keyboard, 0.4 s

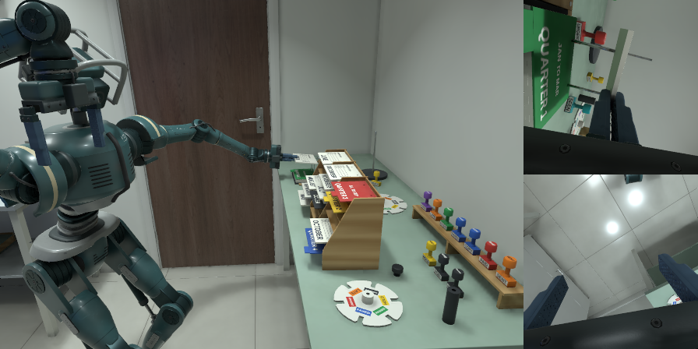R -345 147 590, 0 100 0, 33 0 94, 110. L 144 485 1592, 99 11 0, 11 -99 0, 4. Base. Camera 594, -1 33 94, 100 4 0

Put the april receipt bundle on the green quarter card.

L> d1 f30 s1 x4
